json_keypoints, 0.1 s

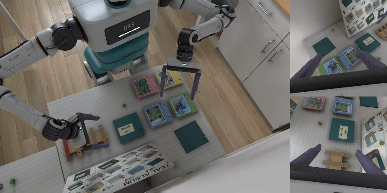R 368 -293 79, 9 54 -84, 99 -17 0, 128. L 432 74 184, 50 -42 -76, -60 -80 5, 128. Base. Camera 681 -284 1024, -34 25 -90, 54 84 3
{"right": {"points": [356.7, -357.3, 179.4, 294.6, -280.0, 79.3, 440.4, -305.3, 78.6]}, "left": {"points": [371.9, 124.4, 275.4, 387.4, 14.9, 187.9, 476.1, 133.2, 180.9]}, "base": [0.0, 0.0, 0.000]}

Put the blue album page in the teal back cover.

{"right": {"points": [355.6, -354.1, 157.5, 293.9, -276.8, 57.0, 439.7, -302.6, 56.7]}, "left": {"points": [365.4, 84.3, 240.1, 396.7, -18.6, 149.0, 464.6, 112.8, 144.0]}, "base": [0.0, 0.0, 0.001]}
